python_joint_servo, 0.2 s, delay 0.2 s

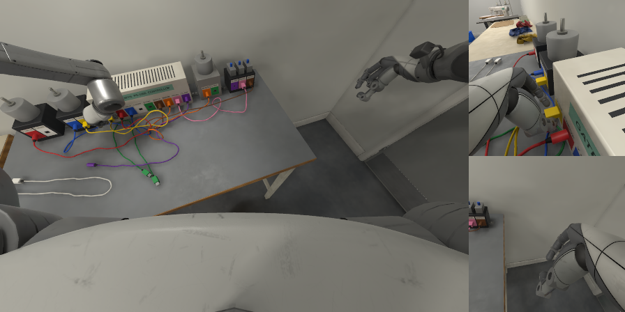R joints 107 107 -116 116 -95 35 -124, 531 -391 1048, 9 33 -94, 96 -26 0, 13, tips 16 30 122, 18 71 123, 7 47 80, -11 44 71. L joints 91 72 -123 96 -120 73 -4, 579 539 871, 44 17 -88, 37 -93 0, 13, tips 15 -30 134, 16 -72 135, 7 -47 80, -11 -43 71. Torso joints 711. Base. Head 0 62. Camera 119 0 1390, 47 0 -88, 0 -100 0
right.servo_j([1.873, 1.871, -2.029, 2.029, -1.651, 0.611, -2.172])
right.gripper.move(0.013)
right.move_thumb(0.016, 0.030, 0.122)
right.move_index(0.018, 0.071, 0.123)
right.move_middle(0.007, 0.047, 0.080)
right.move_ring(-0.011, 0.044, 0.071)
left.servo_j([1.588, 1.263, -2.151, 1.674, -2.096, 1.269, -0.076])
left.gripper.move(0.013)
left.move_thumb(0.015, -0.030, 0.134)
left.move_index(0.016, -0.072, 0.135)
left.move_middle(0.007, -0.047, 0.080)
left.move_ring(-0.011, -0.043, 0.071)
torso.move(0.711)
base.move(0.000, 0.000, 0.000)
head.move(-0.001, 1.081)

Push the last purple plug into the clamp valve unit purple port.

right.servo_j([1.873, 1.871, -2.029, 2.029, -1.653, 0.610, -2.170])
right.move_index(0.017, 0.071, 0.123)
left.servo_j([1.668, 1.329, -2.183, 1.820, -2.102, 1.332, -0.034])
